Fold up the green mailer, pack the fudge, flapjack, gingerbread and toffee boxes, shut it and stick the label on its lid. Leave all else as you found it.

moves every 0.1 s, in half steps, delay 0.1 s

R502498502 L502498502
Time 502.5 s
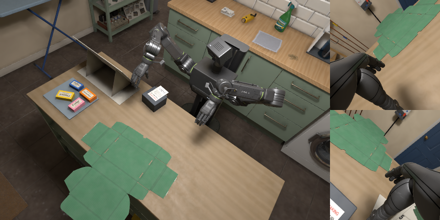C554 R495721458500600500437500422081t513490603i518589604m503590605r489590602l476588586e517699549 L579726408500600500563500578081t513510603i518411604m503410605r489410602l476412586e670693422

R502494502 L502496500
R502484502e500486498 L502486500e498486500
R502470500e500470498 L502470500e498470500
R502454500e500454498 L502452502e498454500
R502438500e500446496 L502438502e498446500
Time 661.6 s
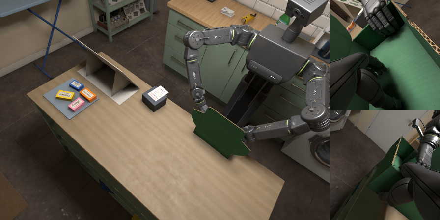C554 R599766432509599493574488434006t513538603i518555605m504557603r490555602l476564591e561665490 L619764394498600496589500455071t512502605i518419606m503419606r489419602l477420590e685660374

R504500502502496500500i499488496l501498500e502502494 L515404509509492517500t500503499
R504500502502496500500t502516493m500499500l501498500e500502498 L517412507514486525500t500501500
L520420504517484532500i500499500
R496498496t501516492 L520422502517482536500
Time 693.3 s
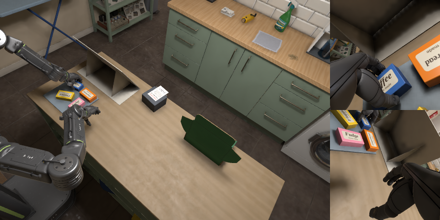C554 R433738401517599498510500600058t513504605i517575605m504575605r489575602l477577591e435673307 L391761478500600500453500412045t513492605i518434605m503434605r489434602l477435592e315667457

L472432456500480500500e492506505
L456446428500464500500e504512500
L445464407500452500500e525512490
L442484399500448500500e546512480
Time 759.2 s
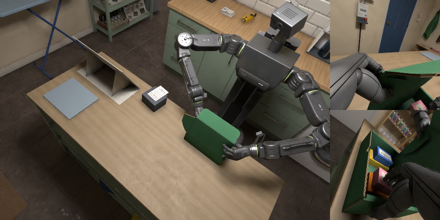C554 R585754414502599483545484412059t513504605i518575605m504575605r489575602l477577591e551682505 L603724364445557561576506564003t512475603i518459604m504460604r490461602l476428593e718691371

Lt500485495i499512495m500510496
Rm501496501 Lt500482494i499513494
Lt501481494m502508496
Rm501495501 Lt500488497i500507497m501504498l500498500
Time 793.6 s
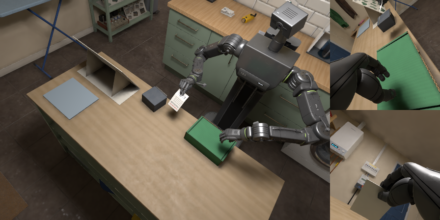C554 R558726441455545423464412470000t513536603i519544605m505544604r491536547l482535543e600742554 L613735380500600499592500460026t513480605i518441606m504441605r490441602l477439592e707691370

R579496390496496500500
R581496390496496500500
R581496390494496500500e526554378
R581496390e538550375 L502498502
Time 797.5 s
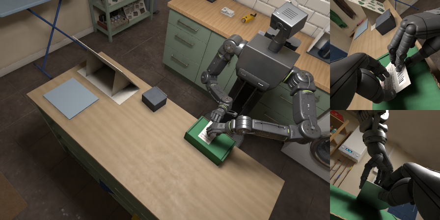C554 R601741403458548423460414468000t512535604i519543605m506544604r491536547l482535543e614758517 L597742393501600500592499460026t513480605i518441606m504441605r490441602l477439592e690695373

R507526507509500493500 L493538511
R506520504 L500528506
L502520504
Rt502514494i499492496
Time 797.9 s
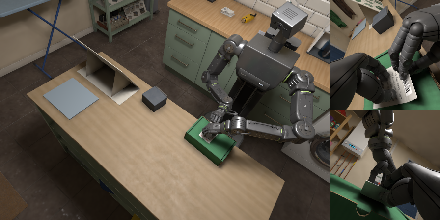C554 R602745404460553425457417465000t512535604i519543605m506544604r491536547l482535543e614758517 L595748395500600500592500460027t512481605i518442605m504441605r490441602l477439592e688697374

hold
hold
Li500499500
Lt501498499
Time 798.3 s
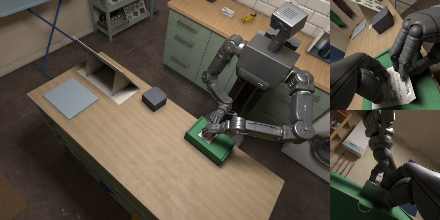C554 R602746404460553425456417465000t511534604i520542605m506543604r491536547l482535543e615758517 L595748395500600500592500460027t512481605i518442605m504441605r490441602l477439592e688697374

Rt504516493i498493497
hold
Li500498500
Rt502508497i499496499m499498499 Lt500499500
Rt499500500i499500500m500499500 Lm499499501
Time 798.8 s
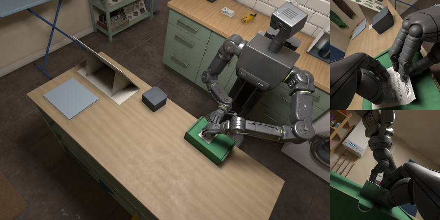C554 R602746404460553425456417465000t512534604i521543605m505543604r491536547l482535543e615758517 L595748395499600500592500460025t513479604i518442605m504442605r490441602l477439592e689697374

Rt500499500i500501500m500501500 Lt500497500i500500501
Rt500499500i500502500m501502500 Lt500492499i500503500m500501500
Rt500499500i500503500m500503500 Lt501487497i500506499m500503500
Rt501498500i500503500m500504500 Lt500503501i500499501m500500501
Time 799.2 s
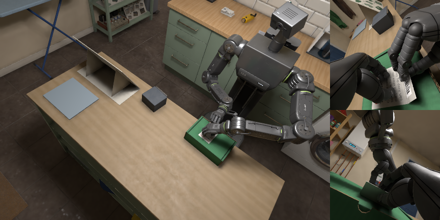C554 R602746404460553425456417465001t511531605i520544605m506545604r491536547l482535543e615758517 L595748395499600500592501460018t513473603i517443605m503442605r490441602l477439592e689698374

Rt501492499i500510500m500509500r500500502l500499503 Li500498501m500499501
R502500502t502489499i500511500m500510500r500499503
Rt502489499m500508501r500498506l501498505
Rt503492500l500499503 Lt500504500i500496500m500499501
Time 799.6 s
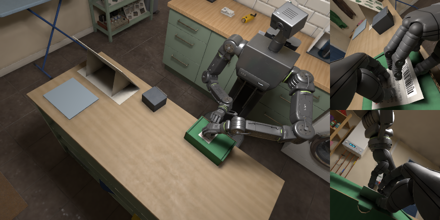C554 R602746404460553425456417465021t511521604i520555605m506555604r491535550l482534546e614758518 L595748395499600500592501460022t513477604i517443605m503442605r490441602l477439592e689698374

Rr500500503l500500502
Rr500500502l500500501 Lt499504500
R504500502t503497500r500500502l500500501 Lm501498501
R505500506 Lt499503501i501497501
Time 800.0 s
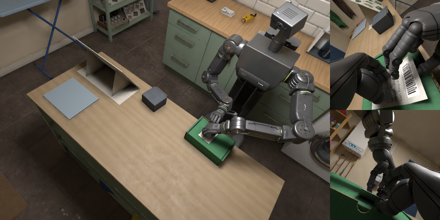C554 R602745404460553425456417465024t512519604i520556605m506556605r492534554l482533548e614758518 L595748395499600500592501460026t513480604i517441605m503442605r490441602l477439592e689697374

R511500511t503498501l500500501
R516500519r500500501l501500501
R522500524
R526498528t502497501 Lm499497501
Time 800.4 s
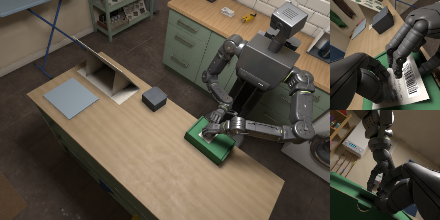C554 R604746406460553425456417465022t513521604i520556605m506556605r492534555l482533549e615758519 L595748395500600500592500460027t514481605i518441605m504442605r490441602l477439592e689697374

R527494534 Lt497501500
R525490542 Li499498501m499497502
R518482556 L497508494
R504476569t500499500 L487508483
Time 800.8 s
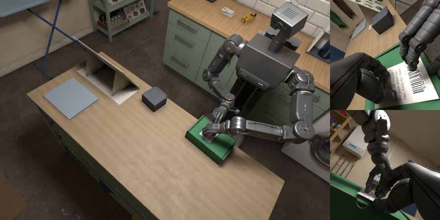C554 R608744412460553425457417465025t515519605i520556605m506556605r492534556l482533549e617758525 L595748395499600500592501460028t512482605i518441606m503441605r490441602l477439592e688697374

R498472574t499502499 L476508474t500499500i499498500m500498501
R496472570t498503499 L472508470i499498500
R498476554 L482508480t501498500
R497486532t499502500 L504508502
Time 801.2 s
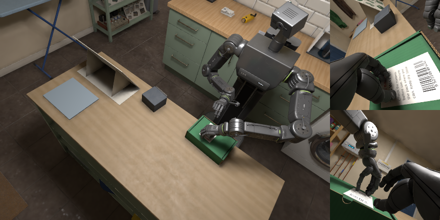C554 R608740423460553425456417465023t513521604i520556605m506556605r492534556l482533549e615755535 L591748392500600500592500460026t512481605i518442605m504442605r490441602l477439592e685698375

L522508524m499496501
R500498504 L535508537i500498500e529492490
L540508545
L544508550
